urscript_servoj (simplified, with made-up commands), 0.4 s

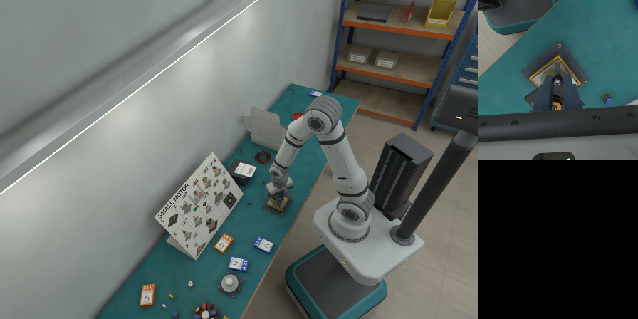R joints 64 20 142 0 18 -148, 203 -289 115, 0 0 -100, 100 -10 0, 15. Torso joints 545. Base. Camera 652 354 1273, -26 -62 -74, -86 50 -11
servoj([1.1096, 0.3468, 2.4767, -0.0014, 0.3216, -2.5836])
rq_move(221)
set_torso([0.545])
set_base([0.000, 0.000, 0.0000])

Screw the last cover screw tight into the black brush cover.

servoj([1.1083, 0.3481, 2.4759, -0.0027, 0.3215, -2.5810])
rq_move(255)
